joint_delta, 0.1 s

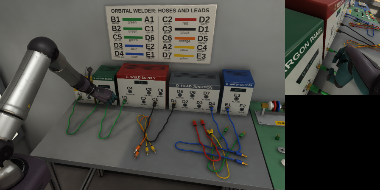R joints 8 58 13 78 102 -48 -25, 705 -108 60, 44 0 -90, -1 -100 0, 7, tips 18 31 106, 18 63 108, 6 43 74, -10 40 66, -21 39 60. Torso joints 687. Base. Camera -316 -541 761, 83 19 -53, 20 -98 -5

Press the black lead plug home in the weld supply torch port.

R519420486617477531540499t500499500i500500500m500500499l500500500 B500500500
